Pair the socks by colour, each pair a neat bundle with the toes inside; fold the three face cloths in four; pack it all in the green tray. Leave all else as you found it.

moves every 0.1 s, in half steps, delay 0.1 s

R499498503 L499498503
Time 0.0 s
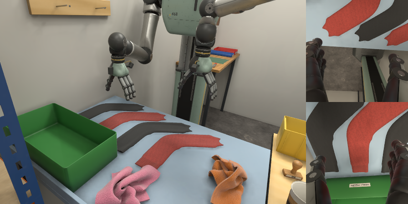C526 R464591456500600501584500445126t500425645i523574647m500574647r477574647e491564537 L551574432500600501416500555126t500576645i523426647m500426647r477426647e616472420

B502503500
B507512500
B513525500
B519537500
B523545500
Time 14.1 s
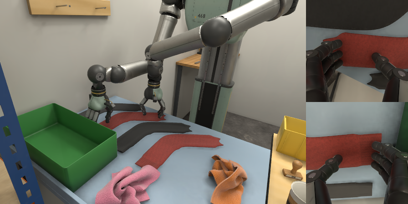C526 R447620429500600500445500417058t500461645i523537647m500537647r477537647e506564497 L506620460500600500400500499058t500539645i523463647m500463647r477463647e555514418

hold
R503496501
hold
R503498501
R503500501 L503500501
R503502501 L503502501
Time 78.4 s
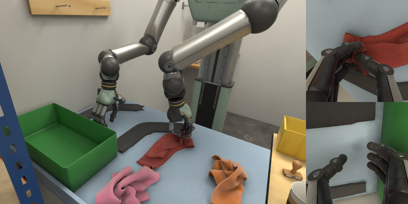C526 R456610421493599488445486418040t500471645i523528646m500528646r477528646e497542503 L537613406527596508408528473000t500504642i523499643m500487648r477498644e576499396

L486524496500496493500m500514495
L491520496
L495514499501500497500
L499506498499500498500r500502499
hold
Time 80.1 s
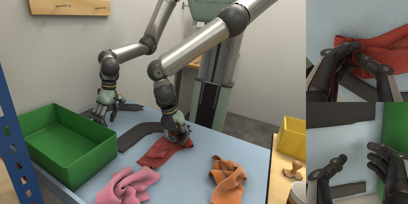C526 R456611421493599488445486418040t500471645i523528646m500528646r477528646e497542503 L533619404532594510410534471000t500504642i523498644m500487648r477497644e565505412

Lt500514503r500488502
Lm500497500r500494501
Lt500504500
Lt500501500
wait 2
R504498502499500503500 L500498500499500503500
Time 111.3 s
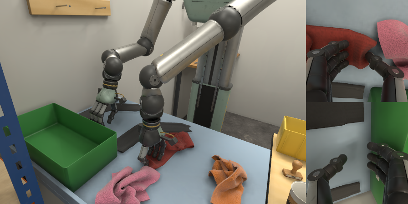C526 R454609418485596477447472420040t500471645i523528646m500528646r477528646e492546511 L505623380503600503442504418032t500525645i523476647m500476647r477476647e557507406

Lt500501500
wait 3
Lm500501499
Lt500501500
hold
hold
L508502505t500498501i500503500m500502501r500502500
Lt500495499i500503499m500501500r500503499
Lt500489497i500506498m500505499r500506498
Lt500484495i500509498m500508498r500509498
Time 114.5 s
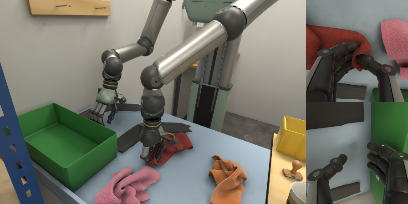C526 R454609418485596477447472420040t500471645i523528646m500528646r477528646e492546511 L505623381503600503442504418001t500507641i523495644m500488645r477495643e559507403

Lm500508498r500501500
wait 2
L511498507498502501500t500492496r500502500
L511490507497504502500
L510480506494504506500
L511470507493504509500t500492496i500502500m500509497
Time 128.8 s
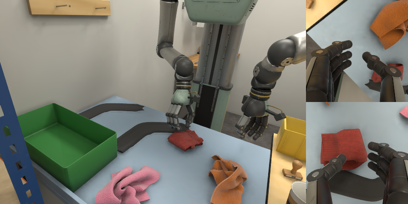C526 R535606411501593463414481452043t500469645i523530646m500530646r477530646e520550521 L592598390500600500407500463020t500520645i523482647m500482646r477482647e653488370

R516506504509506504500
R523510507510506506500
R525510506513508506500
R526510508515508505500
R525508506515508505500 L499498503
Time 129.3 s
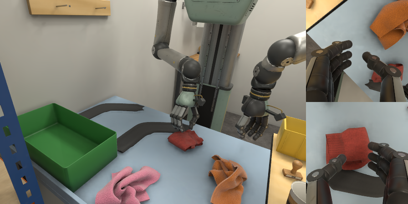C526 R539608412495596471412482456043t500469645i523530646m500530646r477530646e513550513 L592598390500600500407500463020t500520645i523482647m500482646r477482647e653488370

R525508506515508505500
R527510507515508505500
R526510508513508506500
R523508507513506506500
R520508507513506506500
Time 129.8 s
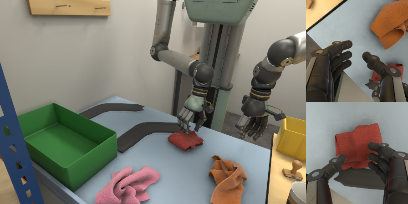C526 R546611413488598484410483460043t500469645i523530646m500530646r477530646e512549500 L592598390500600500407500463020t500520645i523482647m500482646r477482647e653488370

R517506506509506504500
R512504505506504503500
R506500503
hold
hold
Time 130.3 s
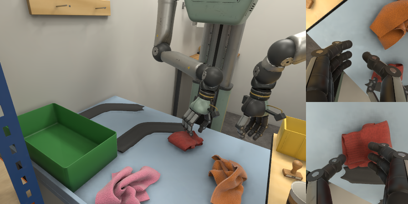C526 R550612414484598493409482462043t500469645i523530646m500530646r477530646e514548493 L592598390500600500407500463020t500520645i523482647m500482646r477482647e653488370

R502504503500502500500
R504508507500506500500
R507512508500508500500 L499498503
R507516508501510502500
R507520508501510502500
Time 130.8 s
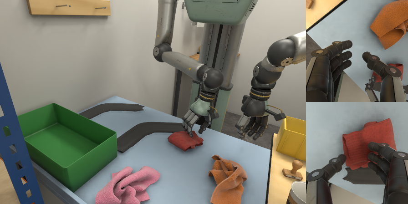C526 R551614415483598494408482466043t500469645i523530646m500530646r477530646e515548493 L592598390500600500407500463020t500520645i523482647m500482646r477482647e653488370

R503520505498510501500
R500520504
R499518503500502500500
R499514503
R501512502
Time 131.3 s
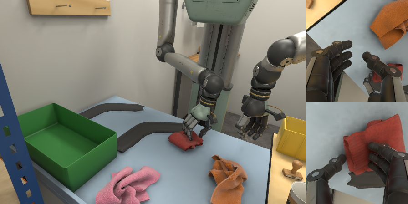C526 R552620415482598495406481472043t500469645i523530646m500530646r477530646e519549493 L592598390500600500407500463020t500520645i523482647m500482646r477482647e653488370

hold
hold
R498500504
hold
hold
R499502503i500500501m500500501
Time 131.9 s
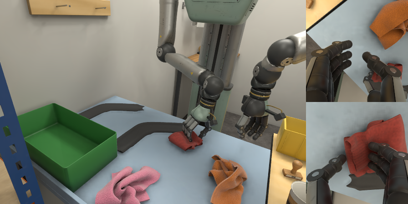C526 R552621415482598495406481472043t500469645i523530646m500530646r477530646e520549493 L592598390500600500407500463020t500520645i523482647m500482646r477482647e653488370

hold
R499502503
hold
R497504502
hold
R499502503
Rm500501500
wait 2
R498504504
hold
Ri500500499
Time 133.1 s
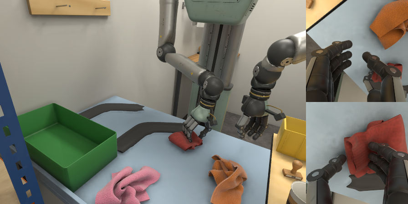C526 R552622415482598495406481472043t500469645i523530647m500530647r477530646e520549493 L592598390500600500407500463020t500520645i523482647m500482646r477482647e653488370

Rt500499500m500501500
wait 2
R497502502499500503500t500501500m500499500r500499500
R494502501t500503500
R493504500499500505500t500510498i500496500m500495499r500495499
R494504501498500508500t500517495i500492499m500492498r500491498
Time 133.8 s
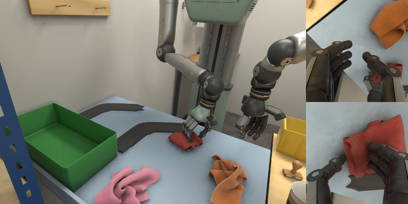C526 R552622415480598494406480472042t500470645i523529646m500529646r477529646e519549493 L592598391500600500407500463020t500520645i523482647m500482646r477482647e653488370

R491504501498500508500t500519494i500491499m500490498r500490498
R494502501499500505500t500516495i500491498m500490498r500490498
R494502501499500505500t500511497i500492499m500492499r500492499
R495502503497500506500t500508498i500493499m500493499r500493499
R497500502498500508500t500507499i500493500m500493500r500493500
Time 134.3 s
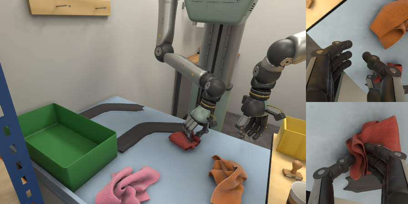C526 R550622415474596492408473473012t500489639i523519644m500519644r477518644e517548490 L592598390500600500407500463020t500520645i523482647m500482646r477482647e653488370

R497500502498500508500m500493499r500494499
R496500500498500508500t500506499i500494500m500492499r500494499
R494502501499500505500t500507498i500494499m500492498r500494498
R494500501t500508498i500494499m500492499r500494499
R494500501t500508497m500491498r500494499
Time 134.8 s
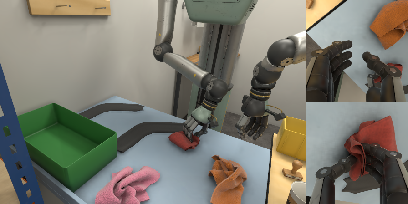C526 R549622414468594490410466473007t500491640i523513644m500516645r477513644e516547486 L592598390500600500407500463020t500520645i523482647m500482646r477482647e653488370

R494500501i500495499
R494500501t500509496m500490497r500494498
R494500501i500495499r500494498
Rt500510496r500494498
hold
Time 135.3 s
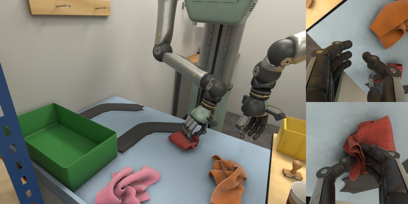C526 R548622414468594490410466473006t500491641i523511645m500515646r477511645e515547486 L592598390500600500407500463020t500520645i523482647m500482646r477482647e653488370

Rr500494498
Ri500495498m500490497
hold
Rt500511495r500494498
hold
hold
Rm500489497
hold
Rr500493498
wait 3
R497496502500498500500
R495490503499498498500
R494482501496496498500
R493476500496496498500
R487472498495496496500t500512495i500495499
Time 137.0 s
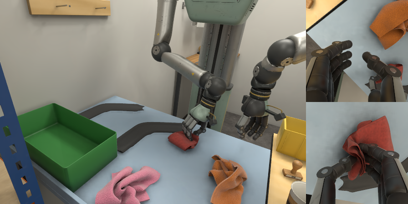C526 R547620414469594489410467472006t500491642i523510644m500515647r477510645e513547487 L592598390500600500407500463020t500520645i523482647m500482646r477482647e653488370

R486470496495494496500
R482468497495494496500
R482468497495494496500i500495498m500488496r500494498
R479468496495494496500
R479470496495494496500t500512494i500495498r500493497
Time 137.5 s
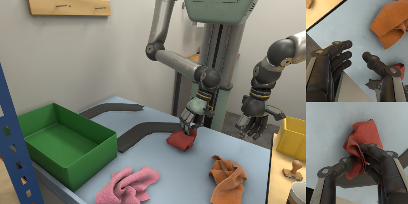C526 R544613413472595484410469469006t500492642i523509645m500515647r477509645e505546489 L592598390500600500407500463020t500520645i523482647m500482646r477482647e653488370

R476470495495494496500
R475470496496492498500t500513494i500495498m500487495
R471466494496490498500
R464466494495486499500
R457466490493484500500i500495498
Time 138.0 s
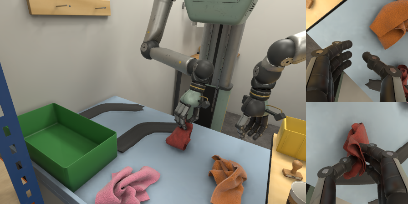C526 R537604410478595478412471463006t500492642i523509645m500515647r477508645e499546494 L592598390500600500407500463020t500520645i523482647m500482646r477482647e653488370

R452466489493484500500
R450466490495484499500
R447464489495484499500
R444466487493484500500
R441468486493484500500
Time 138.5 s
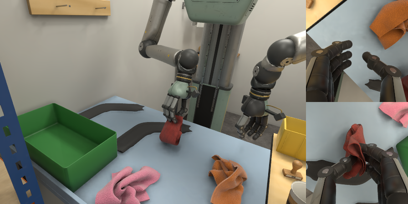C526 R524595407483594470418470452006t500492642i523508645m500515647r477508645e497547504 L592598390500600500407500463020t500520645i523482647m500482646r477482647e653488370

R440470489493484500500
R441472491494486501500
R444474491496488505500r500494498
R444474491498490508500
R442476492499490510500
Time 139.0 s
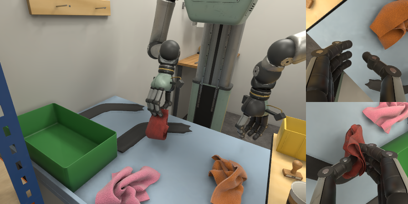C526 R510588403487592464425467443005t500492642i523508645m500515647r477508645e508550512 L592598391500600500407500463020t500520645i523482647m500482646r477482647e653488370

R442478492499490510500i500495498
R442478492499492510500
R440478493499492510500
R439480494499490510500
R439482494499490510500
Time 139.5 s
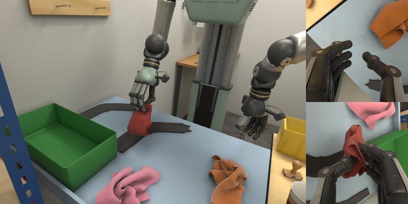C526 R494582401483591462433461437005t500492642i523508645m500515647r477508645e509550510 L592598390500600500407500463020t500520645i523482647m500482646r477482647e653488370

R436482494499490510500
R438482493501492509500
R441484495500492507500
R442486497500492507500
R455490499500494507500
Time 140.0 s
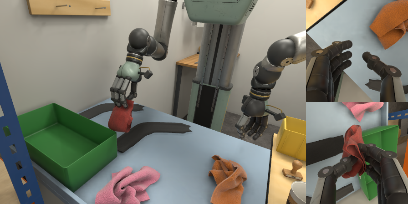C526 R475577398479589460444455431005t500492642i523507644m500515647r477508645e512550505 L592598390500600500407500463020t500520645i523482647m500482646r477482647e653488370

R468492500499496505500
R482496501
hold
R499498503
hold
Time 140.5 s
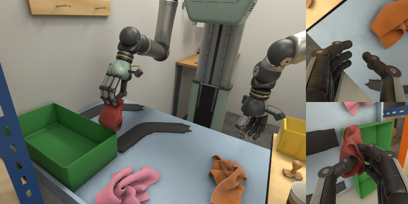C526 R468576397478588459448453429005t500492642i523507644m500515647r477508645e513550502 L592598390500600500407500463020t500520645i523482647m500482646r477482647e653488370

hold
hold
hold
hold
hold
hold
hold
R499498503
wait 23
B506500500
B518500500
B531500500
L493502492502500499500 B538500500
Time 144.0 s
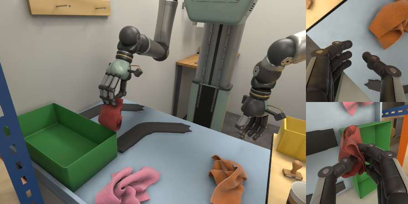C526 R467575396477588458448453429005t500492642i523507644m500515647r477508645e511550499 L591597389499600499407499463020t500520645i523482647m500482646r477482647e651488367

B537500500
B528500500
B514500500
hold
hold
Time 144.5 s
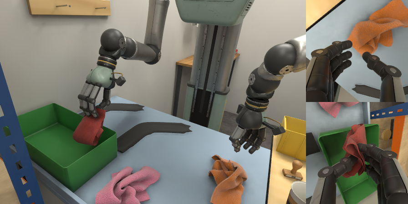C526 R456577380478589459447454429005t500492642i523507644m500515647r477508645e502550486 L580598373500600501407501463020t500520645i523482647m500482646r477482647e643488354

hold
hold
hold
hold
hold
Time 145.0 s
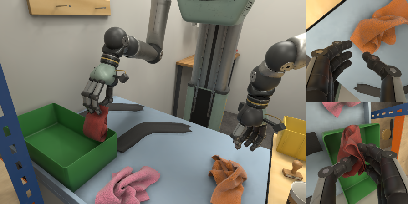C526 R458576382477588459447453429005t500492642i523507644m500515647r477508645e502550486 L582598375500600500407500463020t500520645i523482647m500482646r477482647e643488354

hold
hold
hold
hold
hold
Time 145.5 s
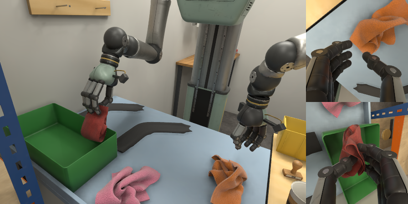C526 R458575382477588459448453429005t500492642i523507644m500515647r477508645e502550487 L582597375500600500407500463020t500520645i523482647m500482646r477482647e643488354

R486500504
R475498508501500502500
R463498512
R453498514502498503500 L499498503
R444500515
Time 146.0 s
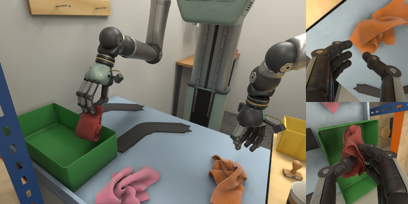C526 R453576383477588459448453429005t500492642i523507644m500515647r477508645e503550485 L582598374500600500407500463020t500520645i523482647m500482646r477482647e643488354

R439498515504500502500
R438500513504500502500
R438498513503500505500
R439500515503500505500
R439498515
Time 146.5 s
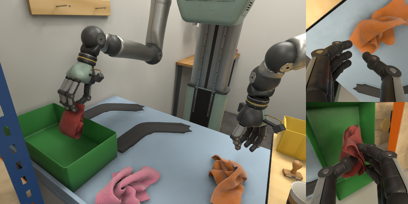C526 R437576386475589462450454427005t500492642i523507644m500515647r477508645e502549479 L582598374500600500407500463020t500520645i523482647m500482646r477482647e643488354

R441500514502500503500
R443500513503500505500
R443500513
R443502513504500502500
R442506511
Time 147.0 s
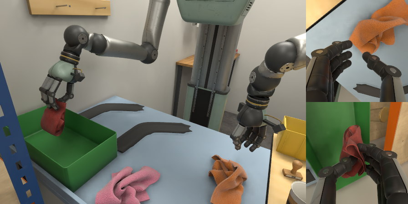C526 R420576389472589464451454426005t500492642i523507644m500515647r477508645e496547475 L582598374500600500407500463020t500520645i523482647m500482646r477482647e643488354

R442508511
R442512511501500502500
R444518512
R443524513
R445524509501500502500
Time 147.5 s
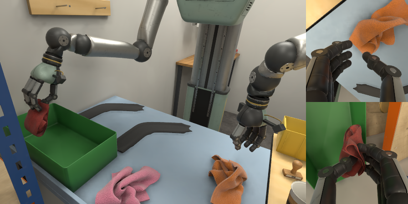C526 R405580391471589466452456425005t500492642i523507644m500515647r477508645e489544470 L582598374500600500407500463020t500520645i523482647m500482646r477482647e643488354

R448524510503500501500
R452524510
R462520506
R474512506
R489504504
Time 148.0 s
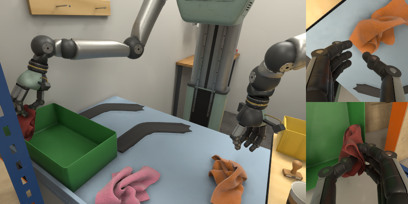C526 R391587393472590467452457424005t500492642i523507644m500515647r477508645e480540467 L582598374500600500407500463020t500520645i523482647m500482646r477482647e643488354

R498500504501500502500
R501498502
hold
hold
hold
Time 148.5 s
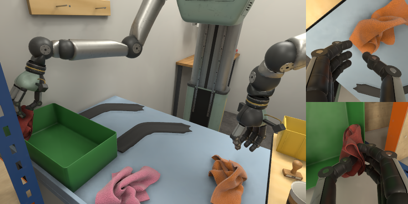C526 R390588393471590467452457424005t500492642i523507644m500515647r477508645e479539467 L582598375500600500407500463020t500520645i523482647m500482646r477482647e643488354

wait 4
R498504501
R497510499499500498500
R495518496
R492522495
R494524497499500498500
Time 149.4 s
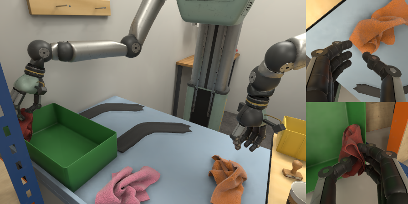C526 R389591392472590467451457424005t500492642i523507644m500515647r477508645e478539467 L582598374500600500407500463020t500520645i523482647m500482646r477482647e643488354

R495526499
R496526500
R498526501502500499500
R501526502501500497500
R499526503
